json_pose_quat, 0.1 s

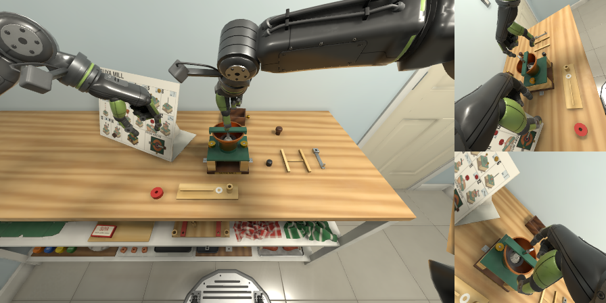R 492 9 234, 3 -2 -100, 99 16 2, 43, tips 15 7 120, 15 88 123, 6 43 74, -10 40 66, -21 39 60. L 430 212 244, 0 -1 -100, -43 90 0, 22, tips 15 -21 125, 15 -73 126, 7 -43 74, -10 -40 66, -21 -39 59. Base. Head 0 46. Camera 104 2 497, 70 0 -72, 0 -100 0
{"right": {"position": [0.492, 0.009, 0.234], "rotation": [0.017, 0.649, 0.760, -0.001], "gripper": 0.043, "thumb": [0.015, 0.007, 0.120], "index": [0.015, 0.088, 0.123], "middle": [0.006, 0.043, 0.074], "ring": [-0.010, 0.040, 0.066], "little": [-0.021, 0.039, 0.060]}, "left": {"position": [0.430, 0.212, 0.244], "rotation": [0.001, 0.219, -0.976, 0.003], "gripper": 0.022, "thumb": [0.015, -0.021, 0.125], "index": [0.015, -0.073, 0.126], "middle": [0.007, -0.043, 0.074], "ring": [-0.010, -0.040, 0.066], "little": [-0.021, -0.039, 0.059]}, "base": [0.000, 0.000, 0.000], "head": [0.001, 0.798]}

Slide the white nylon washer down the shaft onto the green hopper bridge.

{"right": {"position": [0.451, 0.018, 0.229], "rotation": [0.011, 0.598, 0.801, 0.000], "gripper": 0.029, "thumb": [0.016, 0.018, 0.107], "index": [0.016, 0.077, 0.108], "middle": [0.006, 0.043, 0.075]}, "left": {"index": [0.015, -0.074, 0.126], "little": [-0.021, -0.039, 0.058]}, "head": [0.002, 0.798]}
